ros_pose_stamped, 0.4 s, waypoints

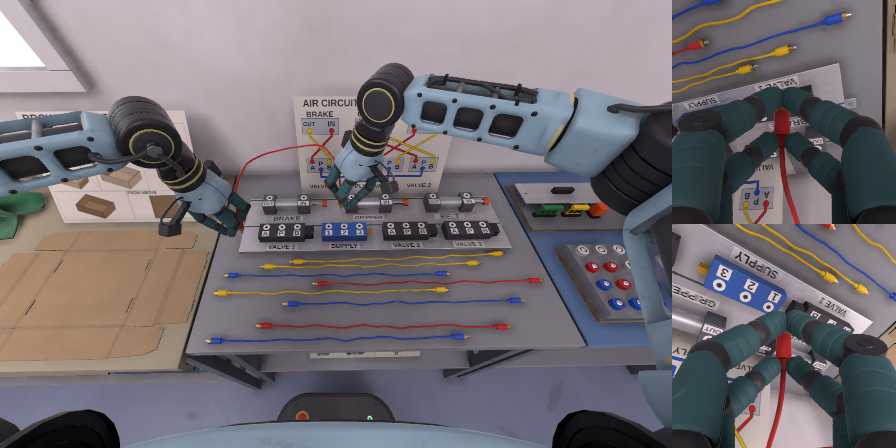R 501 -20 224, 5 22 -97, -54 83 16, 0, tips 19 -4 131, 19 7 132, -19 9 131, -19 -10 131. L 439 205 214, 11 -14 -98, 30 95 -10, 0, tips 19 5 131, 19 -7 131, -19 -11 131, -19 8 131. Base. Head 0 53. Camera 128 1 626, 60 0 -80, 0 -100 0
right_pose: {position: {x: 0.5010, y: -0.0198, z: 0.2241}, orientation: {x: -0.277, y: 0.954, z: 0.102, w: 0.054}}
right_gripper: {position: 0.0000}
right_thumb: {thumb_x: 0.0186, thumb_y: -0.0045, thumb_z: 0.1311}
right_index: {index_x: 0.0186, index_y: 0.0074, index_z: 0.1319}
right_middle: {middle_x: -0.0186, middle_y: 0.0087, middle_z: 0.1313}
right_ring: {ring_x: -0.0186, ring_y: -0.0099, ring_z: 0.1314}
left_pose: {position: {x: 0.4391, y: 0.2050, z: 0.2144}, orientation: {x: 0.148, y: 0.985, z: -0.061, w: 0.066}}
left_gripper: {position: 0.0000}
left_thumb: {thumb_x: 0.0186, thumb_y: 0.0050, thumb_z: 0.1308}
left_index: {index_x: 0.0186, index_y: -0.0073, index_z: 0.1311}
left_middle: {middle_x: -0.0186, middle_y: -0.0111, middle_z: 0.1313}
left_ring: {ring_x: -0.0186, ring_y: 0.0081, ring_z: 0.1311}
base: {forward: 0.0000, left: 0.0000, turn_left: 0.000}
head: {pan: 0.001, tilt: 0.925}

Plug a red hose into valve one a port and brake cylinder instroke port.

right_pose: {position: {x: 0.6260, y: 0.0711, z: 0.1792}, orientation: {x: -0.287, y: 0.938, z: 0.074, w: 0.179}}
right_thumb: {thumb_x: 0.0186, thumb_y: 0.0005, thumb_z: 0.1288}
right_index: {index_x: 0.0186, index_y: -0.0012, index_z: 0.1282}
right_middle: {middle_x: -0.0186, middle_y: 0.0023, middle_z: 0.1281}
right_ring: {ring_x: -0.0186, ring_y: -0.0033, ring_z: 0.1281}
left_pose: {position: {x: 0.5163, y: 0.2003, z: 0.1508}, orientation: {x: 0.159, y: 0.968, z: -0.039, w: 0.188}}
left_gripper: {position: 0.0001}
left_thumb: {thumb_x: 0.0186, thumb_y: 0.0022, thumb_z: 0.1299}
left_index: {index_x: 0.0186, index_y: -0.0013, index_z: 0.1281}
left_middle: {middle_x: -0.0186, middle_y: -0.0041, middle_z: 0.1287}
left_ring: {ring_x: -0.0186, ring_y: 0.0020, ring_z: 0.1287}
base: {forward: -0.0001, left: -0.0001, turn_left: 0.000}
head: {pan: 0.003, tilt: 0.923}
